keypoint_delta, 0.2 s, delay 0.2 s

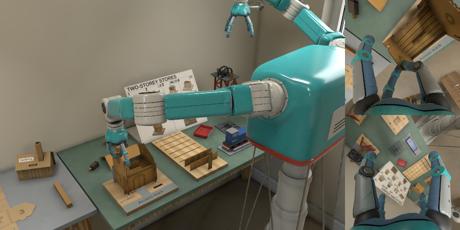R 288 393 1509, 0 100 0, -75 0 -66, 126, tips 0 -73 123, 72 0 123, 0 72 123, -72 0 123. L -229 753 1087, -1 100 0, 81 1 58, 0, tips 0 5 123, 75 0 121, 0 -7 123, -76 0 122. Base. Camera 931, -1 47 88, 100 2 0

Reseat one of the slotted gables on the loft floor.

R500500500m500500500 L501476501513500509488500491t500511500i507500497m500491500r494500497 B500500500
